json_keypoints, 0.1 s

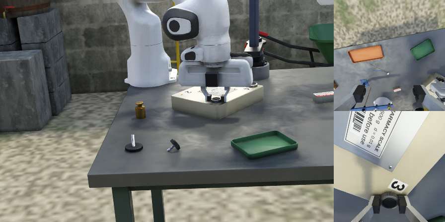R 397 -66 56, 0 0 -100, 3 100 0, 29. L 623 293 300, 0 0 -100, 0 -100 0, 80. Camera 1753 177 504, -91 -26 -33, -25 97 -8
{"right": {"points": [397.2, -66.0, 176.4, 396.7, -90.9, 56.5, 398.1, -42.0, 56.3]}, "left": {"points": [623.0, 293.3, 420.0, 623.1, 243.3, 300.0, 623.1, 343.3, 300.0]}}

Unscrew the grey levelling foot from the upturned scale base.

{"right": {"points": [398.0, -65.1, 177.3, 407.7, -85.5, 57.4, 389.0, -45.2, 57.3]}, "left": {"points": [623.1, 293.2, 420.1, 623.1, 243.2, 300.1, 623.0, 343.2, 300.1]}}
